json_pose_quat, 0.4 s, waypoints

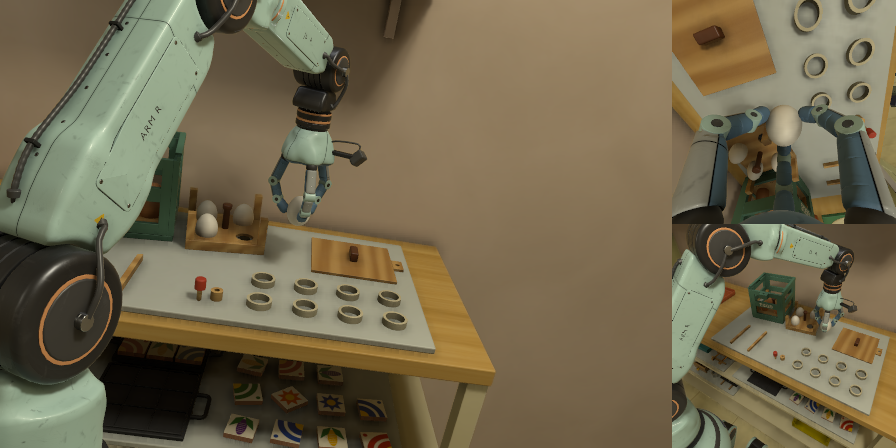R 475 -260 135, 0 0 -100, -65 76 0, 37, tips 0 -27 147, 23 14 147, -23 13 147. Base. Camera -518 -192 488, 93 -13 -35, -7 -98 18
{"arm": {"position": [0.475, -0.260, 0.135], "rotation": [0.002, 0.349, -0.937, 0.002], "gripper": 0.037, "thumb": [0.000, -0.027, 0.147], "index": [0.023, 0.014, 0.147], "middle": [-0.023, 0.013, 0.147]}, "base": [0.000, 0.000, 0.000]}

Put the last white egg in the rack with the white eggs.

{"arm": {"position": [0.538, -0.189, 0.129], "rotation": [-0.001, 0.402, -0.916, 0.001], "gripper": 0.022, "thumb": [0.000, -0.021, 0.145], "index": [0.015, 0.009, 0.144], "middle": [-0.015, 0.008, 0.144]}}
